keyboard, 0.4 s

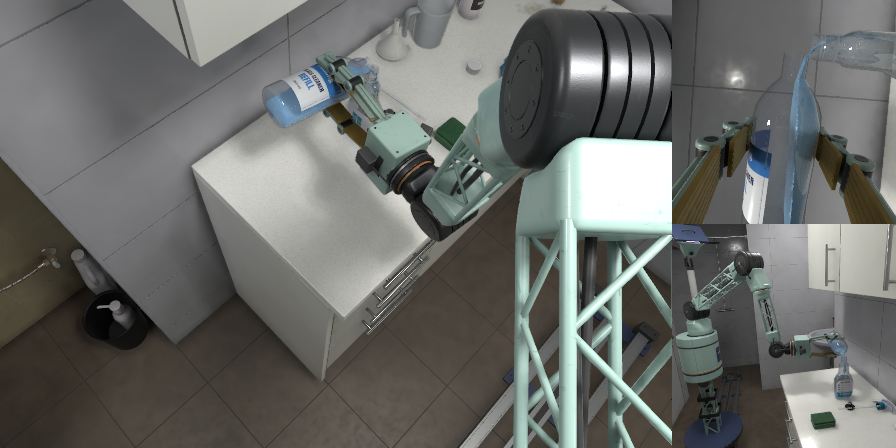R 20 747 694, -59 0 81, -5 100 -4, 78. Camera 1001, 4 89 46, 100 -5 0

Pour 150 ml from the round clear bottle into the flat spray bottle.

> x4
